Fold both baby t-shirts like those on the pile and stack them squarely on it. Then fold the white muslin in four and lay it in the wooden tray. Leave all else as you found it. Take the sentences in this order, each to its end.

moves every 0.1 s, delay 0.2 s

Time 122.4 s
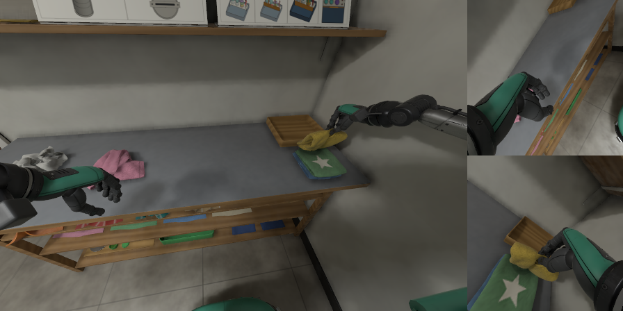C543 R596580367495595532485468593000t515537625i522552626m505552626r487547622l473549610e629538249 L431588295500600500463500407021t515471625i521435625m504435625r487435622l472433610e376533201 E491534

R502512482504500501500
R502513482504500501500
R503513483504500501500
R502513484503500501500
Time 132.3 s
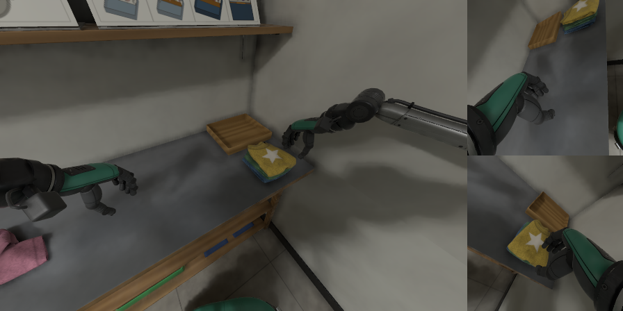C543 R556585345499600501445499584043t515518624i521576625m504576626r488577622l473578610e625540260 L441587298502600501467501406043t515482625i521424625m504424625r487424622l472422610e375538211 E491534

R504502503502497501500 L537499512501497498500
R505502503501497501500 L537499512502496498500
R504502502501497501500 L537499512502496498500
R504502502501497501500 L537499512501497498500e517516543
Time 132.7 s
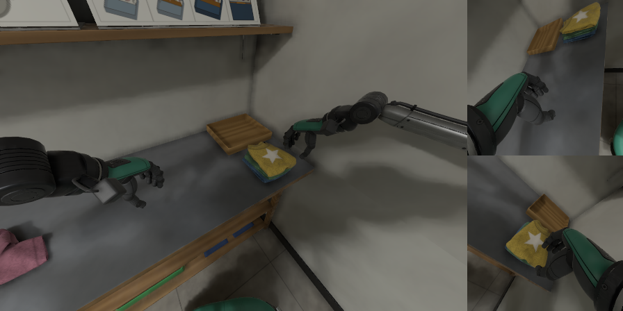C543 R558586346498600503441496581043t515518624i521576625m504576626r488577622l473579610e625540259 L457586303505600502472504404043t515482625i521424625m504424625r487424622l472421610e378548230 E491534

R504502502502497501500 L536500512501497498500
R504502502502497501500 L536500513502497498500
R504503502501497501500 L536500512502497498500
R504502502501497501500 L535499513502496498500
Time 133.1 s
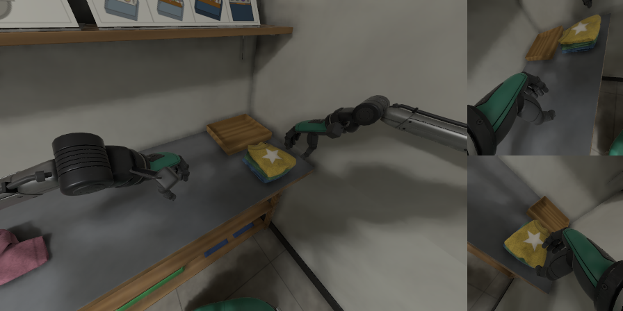C543 R559588347496600505438493578043t515518624i521576625m504576626r488577622l473579610e626540258 L473587309508600504476506403043t515482625i521424625m504424625r487424622l472421610e386556248 E491534

R503502502501496501500 L535500514501496498500
R503502502501497501500 L535500514501497498500e529507531
R504503502501497501500 L536501514502497498500e530505528
R504503502501497501500 L537501516502496498500e533505527
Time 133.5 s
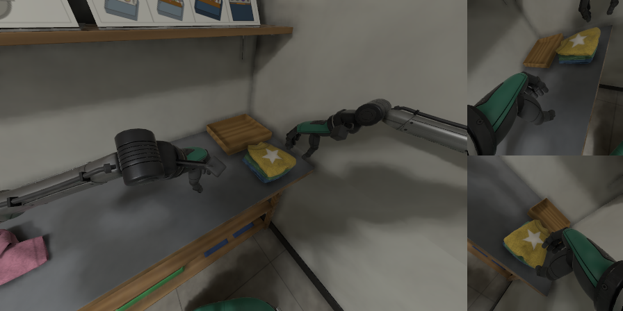C543 R561589348494600506434491575043t515518624i521576625m504576626r488577622l473579610e626540258 L489586315510599506482508402044t515482625i521424625m504424625r487424622l472421610e399560262 E491534

R504502502502497502500 L538502517502496497500e535505524
R504503502502497502500 L538503517502496497500
R503502503501496501500 L538503517502496497500
R502503503501496501500 L538503517502496497500
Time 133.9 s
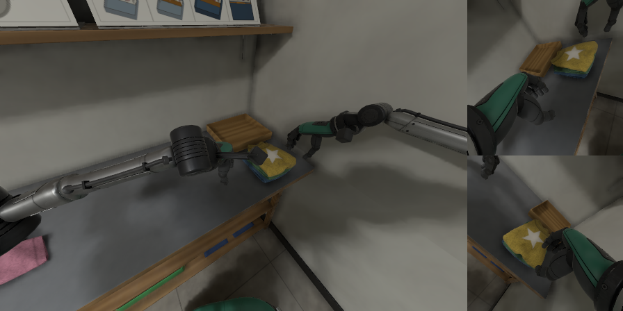C543 R562590349492599509431488571043t515518624i521576625m504576626r488577622l473579610e626540257 L505587322513599509488511401044t515482625i521424625m504424625r487424622l472421610e414562273 E491534

R503503502501497501500 L536504516502496497500
R503503502501497501500 L534505516502497497500e532500511
R503502502501497501500 L532505515502497497500
R502503502501498501500 L528504513502497498500
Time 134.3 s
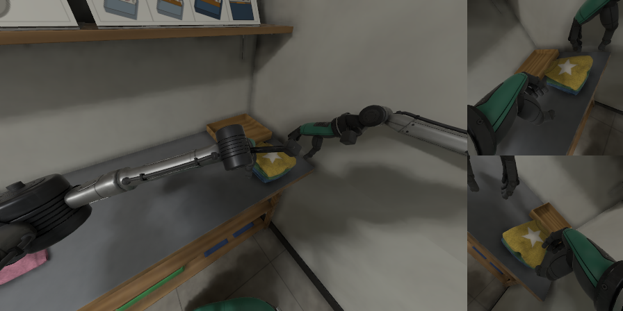C543 R563591351490599509427486567043t515518624i521576625m504576626r488577622l473579610e626541257 L521589329517598512494513401044t515482625i521424625m504424625r487424622l472421610e430564279 E491534

R502503502501498501500 L525505511502497498500
R502503501501498501500 L521505509
R502503501500498501500 L518505508501498498500
R502503501500498501500 L515505507501498498500
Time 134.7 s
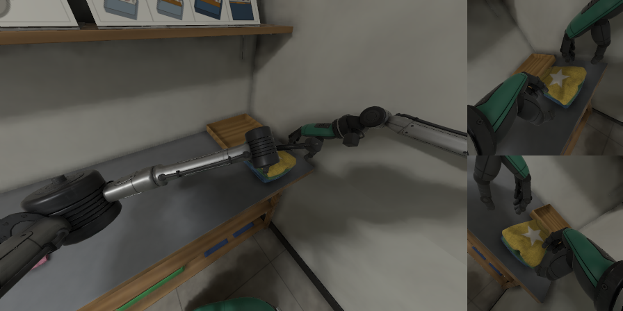C543 R564593351488599510425484564043t515518624i521576625m504576626r488577622l473579610e626541258 L533591334518597515498515401044t515482625i521424625m504424625r487424622l472421610e441564281 E491534

R502504501 L514506506
R502504501501499500500 L512506505501499499500e511495502
R501504501501499500500 L511506504501499499500e509492503
R501503501 L508505504501499499500e507493503
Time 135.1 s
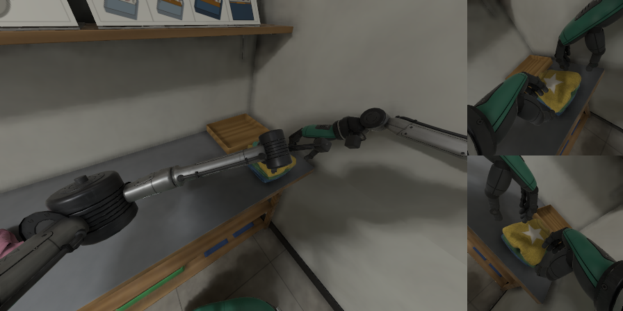C543 R565595352487599510424483563043t515518624i521576625m504576626r488577622l473579610e625542258 L539594337520597516501516401044t515482625i521424625m504424625r487424622l472421610e447564282 E491534

R500503501500499500500 L505504502501499500500e505494502
R500502500 L503503502e502494502
R500501500 Le500494502
L500501500
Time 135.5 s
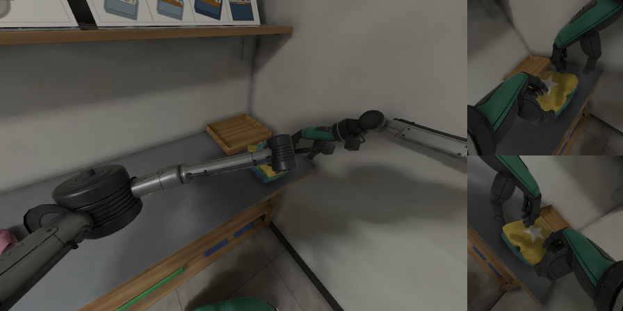C543 R565596352487599511423483562043t515518624i521576625m504576626r488577622l473579610e625542259 L542596339520596517502517402044t515482625i521424625m504424625r487424622l472421610e449561283 E491534

hold
hold
hold
R500503500 L500503499e499497501
R500506500500500501500 L499507499e498495502
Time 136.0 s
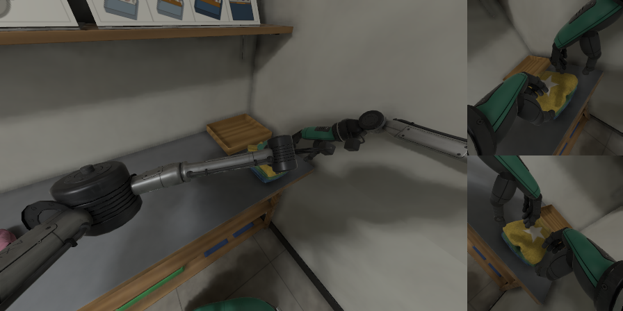C543 R566596352487599511423483562043t515518624i521576625m504576626r488577622l473579610e625542259 L542596339520596517502517402044t515482625i521424625m504424625r487424622l472421610e449560283 E491534

R500511499 L499510499500500499500e497495502
R500513499 L498512498e497498500
R499514500 L498514498e498503499
R499514500 L498514498
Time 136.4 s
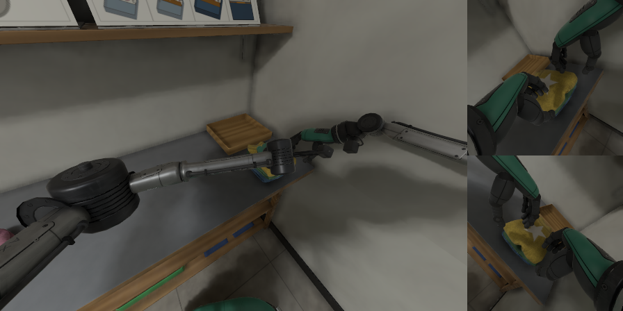C543 R566600352486598511423483562043t515518624i521576625m504576626r488577622l473579610e625543259 L542599338521596517502517402044t515482625i521424625m504424625r487424622l472421610e448558283 E491534

R500513499 L498512498
R500507500 L499508499
R500504500
hold
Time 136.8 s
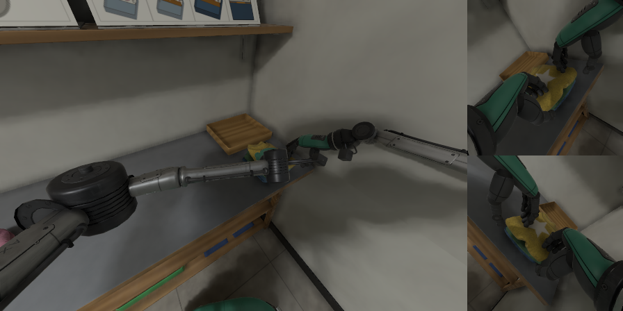C543 R565605352486598511423483562043t515518624i521576625m504576626r488577622l473579610e625544259 L541605338521596517502517402044t515482625i521424625m504424625r487423622l472421610e448561283 E491534

hold
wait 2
L500501500
R499501500
R499502500 L500501500
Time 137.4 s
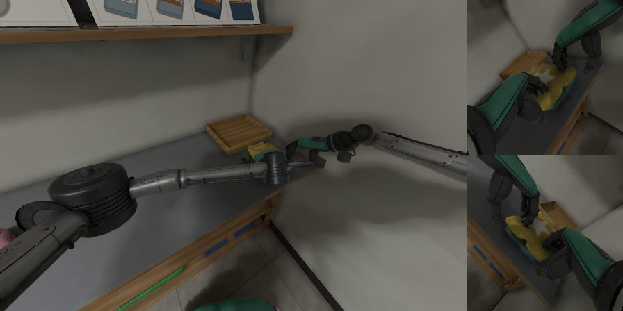C543 R565606352486598511423483562043t515518624i521576625m504576626r488577622l473579610e625544260 L541606338521596517502517402044t515482625i521424625m504424625r487423622l472421610e448561283 E491534

R500502500 L500501500
R500502500 L501502500
hold
R500501500
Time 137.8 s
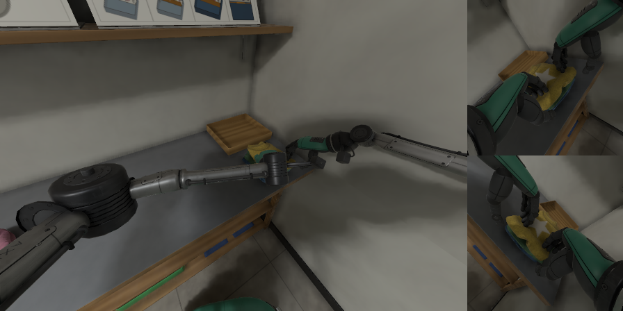C543 R565607353486598511423483562043t515518624i521576625m504576626r488577622l473579610e624545260 L541606338521596517502517402044t515482625i521424625m504424625r487423622l472421610e448561283 E491534

R500502500
R499502500
R499502500i500500501 L500501500
hold
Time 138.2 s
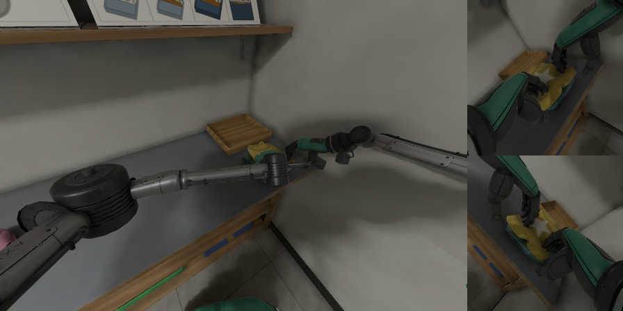C543 R565607353486598511423483562043t515518624i521576625m504576626r488577622l473579610e624545260 L541607338521596517502517402044t515482625i521424625m504424625r487423622l472421610e448561283 E491534

R500501500 L500501500m499500500
R500501500m500500499 L500501500
Lr501500500
hold
Ri500501499 Li499501500
hold
Lr499500500
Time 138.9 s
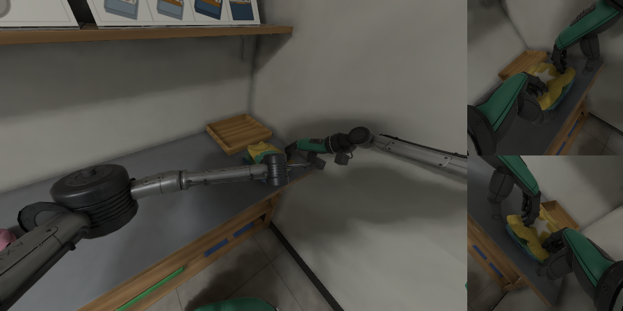C543 R565608353486598511423482562044t515518624i521576625m504576625r488577622l473579610e624545260 L541607338521596517502517402044t515482625i520424625m503424625r488423622l472421610e448562283 E491534

Rm500500501 Li500500501m501500501
hold
Lm501500500
Li501500500
hold
hold
Rm500500499 Li500500499
hold
Ri500500501 Lm499501500
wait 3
R499500501t500503500i500496500m500498501r500497500 L500500501t500497500i500502500m500503500r500503500l500501500
Rt500505500i500493500m500496501r500495500l500497500 L500501502t500494500i500504500m500505500r500505500l500504500
R498500501t500505500m500496500r500495500 L500501502i500504500r500505500
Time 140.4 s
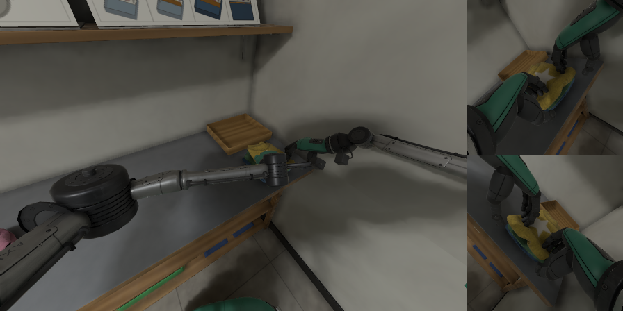C543 R565608353486598511423482562044t515518624i521576626m504577625r488577622l473579610e624545260 L541607338521596517502517402043t515482625i521424625m504424625r487423622l472421610e448562283 E491534

R498501501t500505500i500493500m500495500r500494500 L500501502t500495500i500504500m500505500r500505500l500503500
R499501501t500504500i500492499m500494500r500494500l500497500 L500501502t500495500i500504500m500505500r500505500l500504500
R499501501t500504500i500492499r500494500 L500502502t500495500i500504500m500505500r500505500l500504500
R498501501t500504500i500492499m500495500r500494500l500497500 Lt500495500i500504500m500505500r500505500l501504500
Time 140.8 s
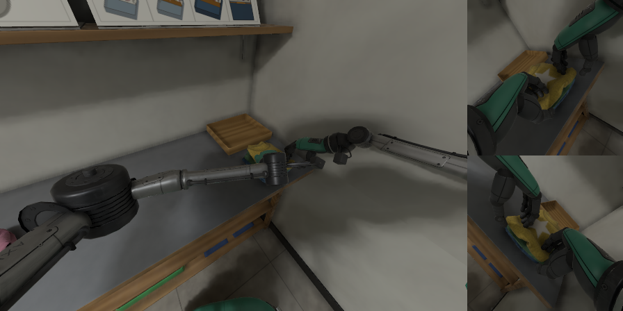C543 R564608353486598511423482562032t515523624i521570626m504571625r488570622l473576610e624545261 L541607339521596517502517402033t515476625i521428625m504429625r487429622l472425610e448562283 E491534

R498501501t500504500m500494500r500494500l500497500 L500502501t500495500i500504500m500505500r500505500l501505500
R499501501t500505500i500494500r500494500l500496500 L500503502t500495500i500504500m500505500r500505500l500505500
R499501501t500505500i500494500m500494500r500494500l500496500 L500503502t500495500i500504500m500505500r500505500l500505500
R499501501t500505500i500493500m500494500r500494500l500495499 L500503501t500495500i500504500m500505500r500506500l500506500
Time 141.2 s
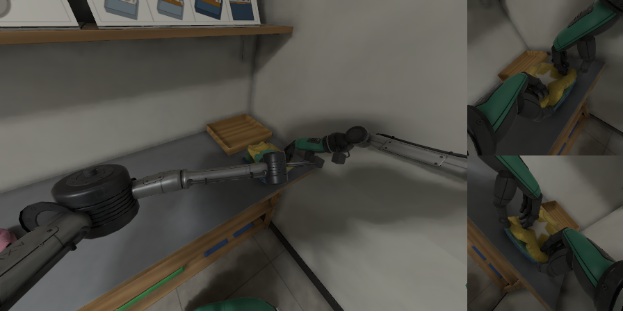C543 R563608354486598511423482562022t515527625i521564626m504565626r488563622l473572610e624546262 L541607340521596518502518402023t515471625i521433625m504433625r487434622l473431610e449562283 E491534

R499502501t500505500i500492499m500494500r500494500l500495499 L500504501t500494499i500504500m500505500r500506500l500506500
Rt500505500i500491499m500494500r500494500l500495500 L500504501t500494499i500505500m500505500r500506500l500506500
Rt500505500i500491499m500493499r500494500l500495500 Lt499494500i500505500m500500499r500506499l500506500
R501502500t500506500i500497499m500493499r500494500l500496500 Lt499495500i500505500m500499500r500507499l500506500
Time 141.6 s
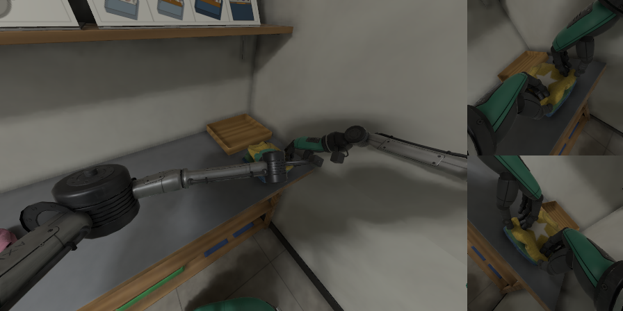C543 R563608354486598511423482562010t515533625i521558627m504559626r488555622l472565609e623546262 L541607341521596518502518402013t516465625i521438625m504437626r487440622l472439610e449562283 E491534

Rt500507499m500493499r500494499l500495500 Lt499495500i500506500r500507499l500506500
Rt500508499m500494499l500495500 Lt499492499i500507499l500506499
Rt500508499m500494499l500495500 Lt499491499i500508499r501501499l500506499
Rm500494499r500499500l500495500 Lt499493499i500508499l500505500
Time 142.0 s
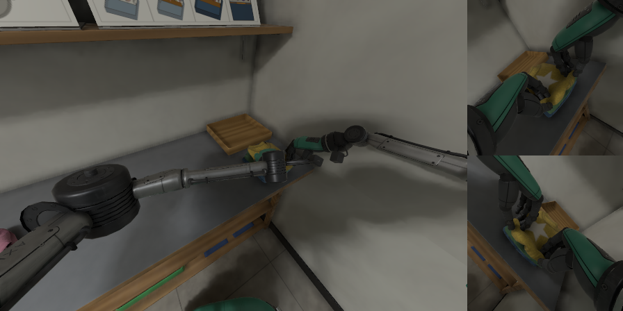C543 R563608355486598511423482562004t515536625i521558627m504553626r488548622l472560609e623546262 L541607341521596518502518402010t516464626i521440626m504437625r487445622l472445610e449562283 E491534

Rt501517494i499489496m501494497l500491500 Lt500489496i499507498m500501500r501502499l501496500
Rt503530487i499481493m501491495 Lt502474489i499514494m500506498l501496500
Rt504539479i498476490m501487493 Lt504462481i498521491m500510497r501504498
R501503500500500500500t504538479m501487493 Lt504461478i498523489m500510496r501505498
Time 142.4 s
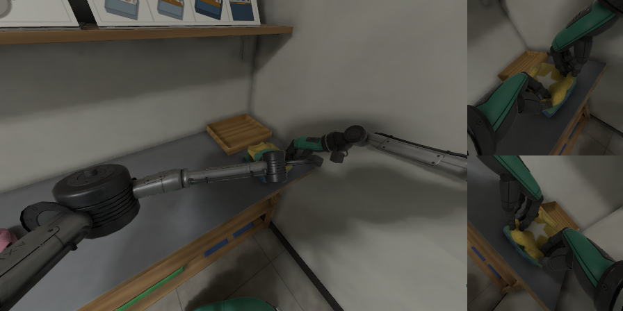C543 R563608354486598511423482562001t516539625i521558626m504552627r488547621l472553609e623546263 L541607341521596518502518402006t516461626i521443627m504437625r487444622l472448609e449562283 E491534

Lt504462479
Ri496476489 Lr500502499
Rt505531482 Lr500502499
hold
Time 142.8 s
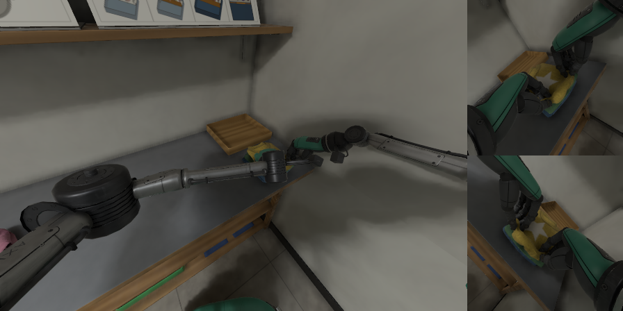C543 R563608355486598512423482562000t515547623i524558627m504544623r488547621l472549609e623546262 L541607341521596518502518402003t517458625i523442627m504440624r488447621l473446609e449562283 E491534

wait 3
R500501501 L500502499
R500499501 L499500499
R500496501 L499497500
R501492502 L498494500
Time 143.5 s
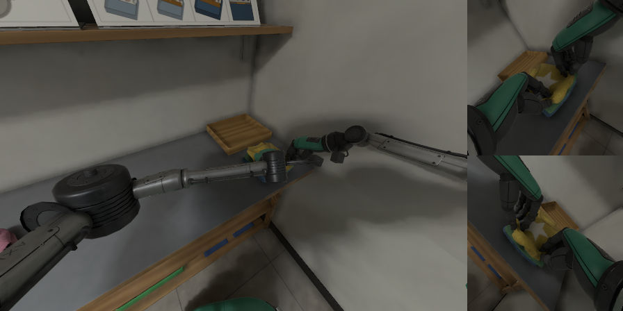C543 R563607354486598511423482562000t515547623i523559627m505544623r488547621l472549609e623546262 L541607340521596518502518402003t517458625i523442627m504440624r488448620l473446609e449561283 E491534

R500488503 L498490500500499500500
R499486503499501499500 L497487501m501508497
R499485504 L497485501
R499483505 L497484502499500501500
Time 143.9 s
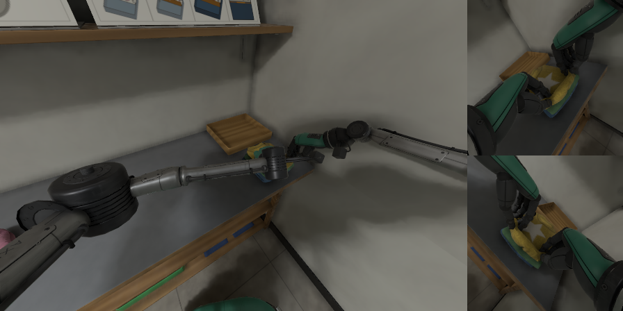C543 R563603355486599511424483562000t515547623i523559627m505544623r488547621l472549609e623545262 L540603341521596518503517402003t517458625i524442627m504440624r488448620l473446609e448560283 E491534

R498482507500501499500 L496482504e498488503
R497481508 L495481506
R495479510 L493480508499500500500
R494479511499501499500 L492479510498500501500
